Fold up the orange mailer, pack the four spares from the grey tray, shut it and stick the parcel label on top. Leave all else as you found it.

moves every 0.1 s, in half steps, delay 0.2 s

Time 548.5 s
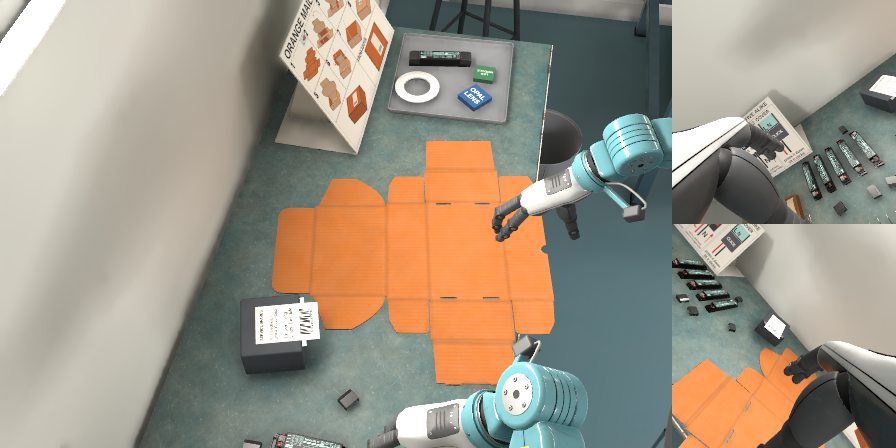C553 R568765432500600500400500504096t515488623i521606624m504606625e664725441 L516738333500600500600500496096t515512623i521394624m504394625e548700259

hold
B499498499
B497492498
B494484497
B491476495
B488468493
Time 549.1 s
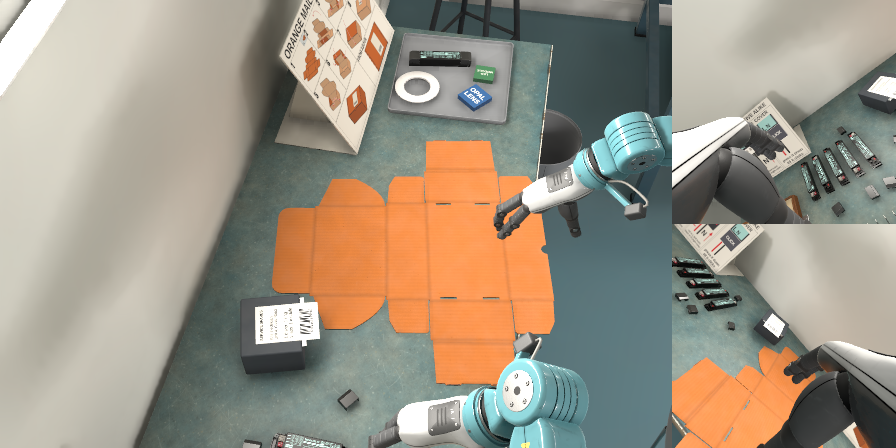C553 R569765434500600500400500504096t515488623i521606624m504606625e665725442 L517739335500600500600500496096t515512623i521394624m504394625e548700260

B486462491
B483456490
B481450488
B479445487
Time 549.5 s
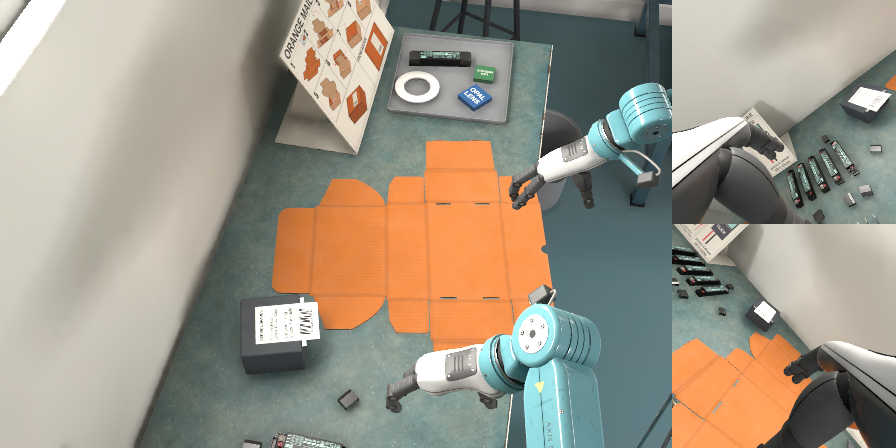C553 R578765450500600500400500507096t515488623i521606624m504606625e673725455 L524739352500600500600500493096t515512623i521394624m504394625e553700275

B478442487
B477439486
B476437485
B475436485
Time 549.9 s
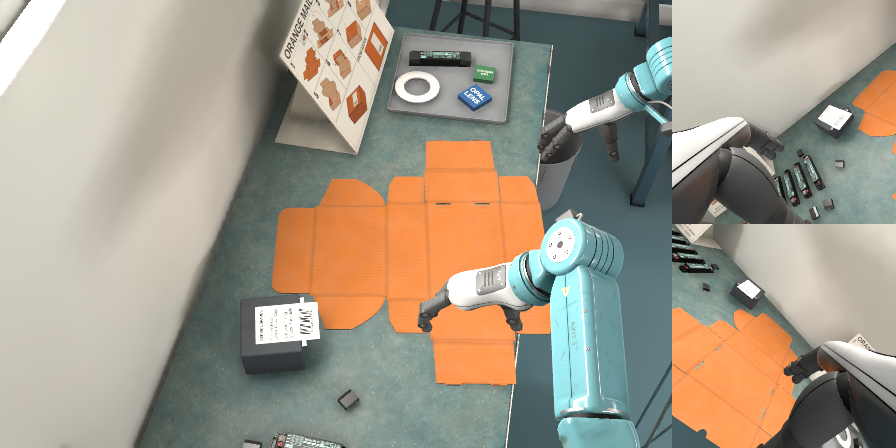C553 R594765477500600500401500511096t515488623i521606624m504606625e688725476 L536738381500600500599500489096t515512623i521394624m504394625e561700302

B475436485
B476437486
B477439486
B478442486
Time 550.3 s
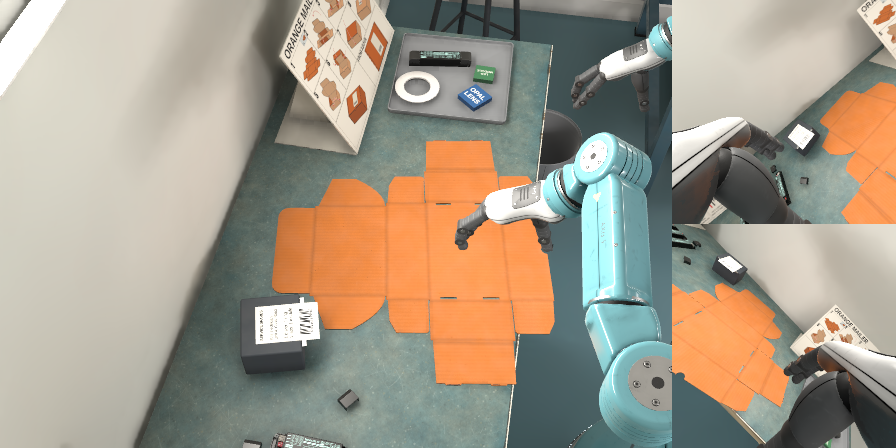C553 R614765507500600500401500515096t515488623i521606624m504606625e707725502 L551738414500600500599500485096t515512623i521394624m504394625e573700333

B479445487
B481450489
B483455490
B485462491
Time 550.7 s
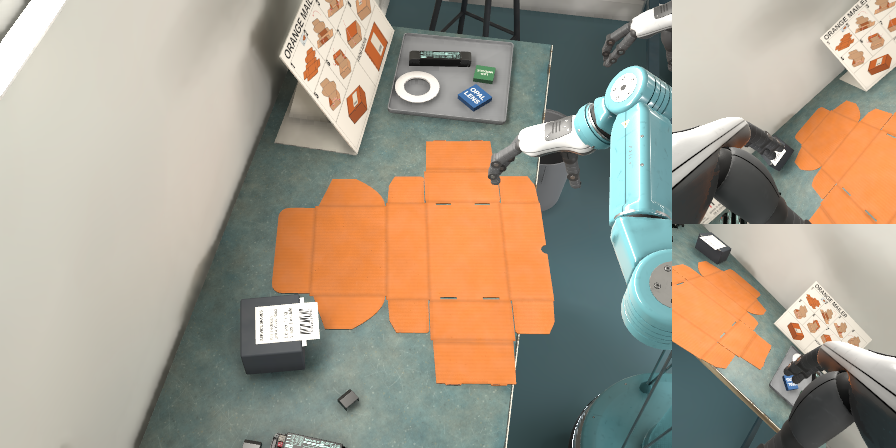C553 R633765533500600500402500519096t515488623i521606624m504606625e726725524 L566738442500600500598500481096t515512623i521394624m504394625e585700361

B488468492
B491475494
B494483496
B497491498
